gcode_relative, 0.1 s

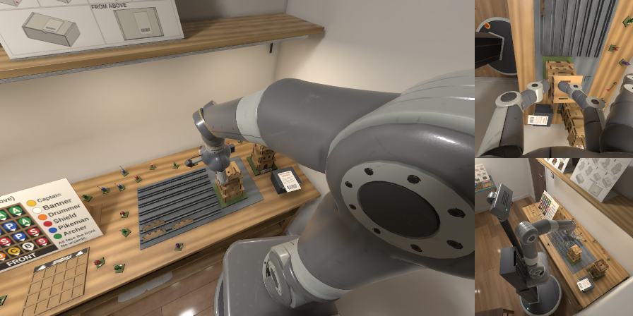R 401 192 1092, 9 3 -100, 94 33 10, 15, tips 0 -20 175, 30 124 157, 0 18 178, -30 125 157. Base. Camera 15 150 1646, 64 -5 -77, -8 -100 0

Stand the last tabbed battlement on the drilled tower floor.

G91 G1 X-9.4 Y22.1 Z-12.9 A-0.1 B0.4 C0.0 S15.0
